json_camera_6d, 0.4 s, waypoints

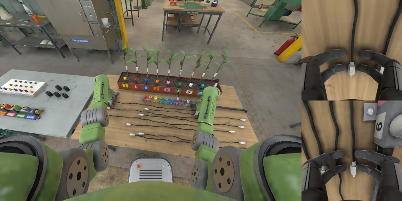R 369 92 826, -1 54 84, 14 -83 54, 17, tips 18 -20 130, 18 14 128, -18 20 131, -18 -20 131. L -333 14 884, 0 57 82, -13 81 -57, 24, tips 18 20 130, 18 -20 130, -18 -20 130, -18 20 130. Base. Head 0 55. Camera 1527, 0 -58 -82
{"right": {"position": [0.369, 0.092, 0.826], "rotation": [-0.990, -0.122, 0.070, 0.141, -0.830, 0.539], "gripper": 0.017, "thumb": [0.018, -0.020, 0.130], "index": [0.018, 0.014, 0.128], "middle": [-0.018, 0.020, 0.131], "ring": [-0.018, -0.020, 0.131]}, "left": {"position": [-0.333, 0.014, 0.884], "rotation": [0.992, 0.108, -0.071, -0.129, 0.813, -0.568], "gripper": 0.024, "thumb": [0.018, 0.020, 0.130], "index": [0.018, -0.020, 0.130], "middle": [-0.018, -0.020, 0.130], "ring": [-0.018, 0.020, 0.130]}, "base": [0.000, 0.000, 0.000], "head": [0.001, 0.958]}

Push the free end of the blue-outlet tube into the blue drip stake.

{"right": {"position": [0.369, 0.095, 0.833], "rotation": [-0.989, -0.127, 0.080, 0.150, -0.809, 0.569], "gripper": 0.006, "thumb": [0.018, -0.013, 0.130], "index": [0.018, 0.008, 0.130], "middle": [-0.018, 0.011, 0.131], "ring": [-0.018, -0.012, 0.131]}, "left": {"position": [-0.332, 0.017, 0.889], "rotation": [0.992, 0.108, -0.071, -0.129, 0.809, -0.574], "gripper": 0.012, "thumb": [0.018, 0.014, 0.130], "index": [0.018, -0.013, 0.130], "middle": [-0.018, -0.012, 0.130], "ring": [-0.018, 0.012, 0.130]}, "base": [0.000, 0.000, 0.000], "head": [0.001, 0.959]}
